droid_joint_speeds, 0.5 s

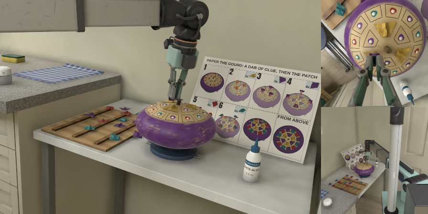R joints -25 94 170 166 9 -95 -91, 748 365 993, -9 13 -99, 89 46 -2, 6. Torso joints 673. Base. Camera 683 -514 1215, 3 96 -29, 100 -1 8

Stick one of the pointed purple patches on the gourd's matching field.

[0.02, -0.06, 0.012, 0.012, 0.01, 0.06, -0.08, 1.00, 0.000, 0.000, 0.000, 0.000]
